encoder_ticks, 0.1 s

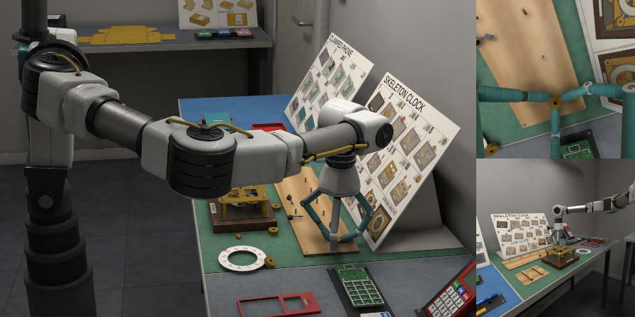R joints 86 56 -83 84 -96 87 -98, 596 -308 -14, 0 1 -100, 59 -81 0, 17, tips 0 -15 166, 13 7 166, -13 7 166. Torso joints 260. Camera 180 -1413 683, 17 91 -38, 98 -19 -1
3024,2683,1101,3002,957,3034,932,17,0,-15,166,13,7,166,-13,7,166,260

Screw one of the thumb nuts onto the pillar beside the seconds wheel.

3024,2683,1101,3002,957,3034,931,2,0,-11,164,7,4,163,-7,4,163,260
